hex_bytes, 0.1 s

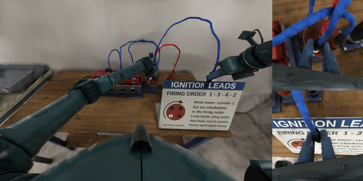R 326 240 311, -8 87 49, 98 0 17, 13. L 108 397 541, 25 75 62, 89 6 -44, 16. Base. Head 2 47. Camera 573, 0 72 69, 100 0 0

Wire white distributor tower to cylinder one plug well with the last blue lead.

800800800800800800FF180080280082D7FE7C5FF9800800800800800
